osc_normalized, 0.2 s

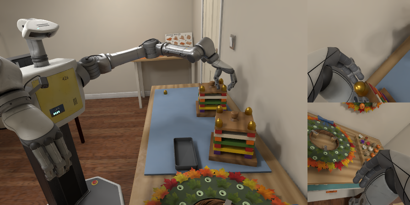R 544 -341 260, 0 0 -100, 98 -17 0, 30, tips 15 28 134, 25 73 135, 7 74 135, -11 74 132. L 772 476 171, -1 0 -100, -98 -18 1, 35, tips 14 -25 134, 25 -76 135, 7 -77 135, -11 -78 132. Base. Camera 928 -536 558, -46 79 -42, 88 47 -8

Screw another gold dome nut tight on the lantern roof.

[0.000, 0.000, 0.000, 0.000, 0.000, 0.000, 0.42, 0.000, 0.000, 0.000, 0.000, 0.000, 0.000, 0.000, 0.000, 0.000, 0.000, 0.000, 0.000, 0.000, 0.002, -0.001, 0.000, -0.004, 0.594, 0.34, -0.001, -0.009, 0.000, 0.000, 0.000, 0.000, 0.000, 0.000, 0.000, 0.000, 0.000, 0.000, 0.000, 0.000, 0.000]
